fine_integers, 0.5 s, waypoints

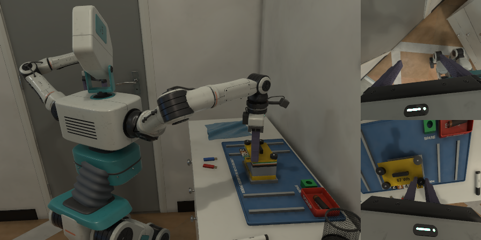R 161 -608 114, 0 0 -100, -97 -26 0, 24. L 334 338 158, 0 0 -100, 0 -100 0, 128. Base. Camera -716 -867 610, 79 50 -37, 52 -85 -6
16095,-60824,11404,-24925,19083,16,2399,33432,33772,15771,-31410,-20,-17,12800,0,0,0

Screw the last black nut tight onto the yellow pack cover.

16095,-60872,11396,-10006,29746,-7,1806,33408,33799,15746,-31412,-23,-8,12800,-24,-2,0
